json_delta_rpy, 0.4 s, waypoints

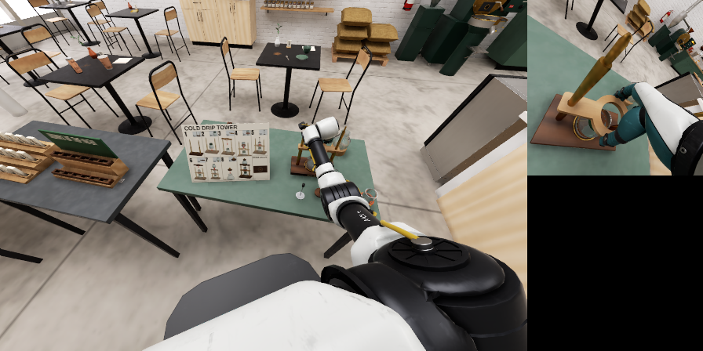R 583 -513 166, -1 -4 -100, 74 -67 1, 83, tips 15 -2 125, 23 97 127, 7 96 126, -10 43 56, -22 41 51. Base. Camera 65 -31 781, 57 -21 -79, -34 -94 0

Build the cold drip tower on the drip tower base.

{"arm": {"position": {"x": -0.6, "y": -0.1, "z": -3.8}, "rotation": {"roll": 0.1, "pitch": 0.0, "yaw": 0.0}, "grip": 0.73, "thumb": {"thumb_x": -0.1, "thumb_y": 9.0, "thumb_z": 1.0}, "index": {"index_x": 0.0, "index_y": -3.0, "index_z": 1.0}, "middle": {"middle_x": 0.0, "middle_y": -6.0, "middle_z": 0.0}, "ring": {"ring_x": -0.1, "ring_y": 0.2, "ring_z": -0.1}, "little": {"little_x": 0.4, "little_y": 0.0, "little_z": 0.0}}, "base": {"forward": 0.0, "left": 0.1, "turn_left": 0.0}}
